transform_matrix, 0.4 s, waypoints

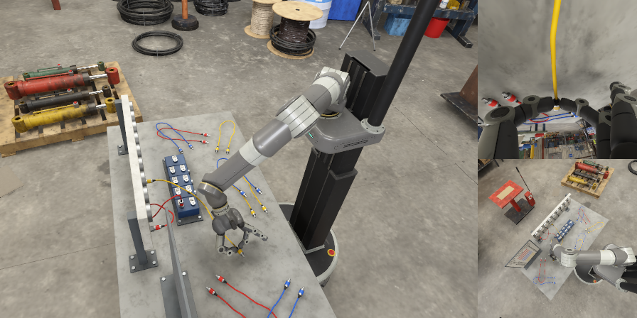R 517 289 889, -23 48 -84, -96 -24 13, 8, tips 0 -18 158, 30 103 173, 0 13 161, -30 104 172. Base. Camera 836 868 1989, -32 -65 -69, -93 37 8
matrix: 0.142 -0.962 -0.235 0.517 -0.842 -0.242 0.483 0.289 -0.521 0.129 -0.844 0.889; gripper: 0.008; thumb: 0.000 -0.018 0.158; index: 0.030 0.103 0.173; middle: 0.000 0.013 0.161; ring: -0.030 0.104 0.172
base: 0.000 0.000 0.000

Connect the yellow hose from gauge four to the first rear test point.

matrix: 0.143 -0.960 -0.239 0.516 -0.841 -0.245 0.482 0.290 -0.521 0.132 -0.843 0.927; gripper: 0.000; thumb: 0.000 -0.009 0.153; index: 0.030 0.101 0.173; middle: 0.000 -0.001 0.153; ring: -0.030 0.100 0.174
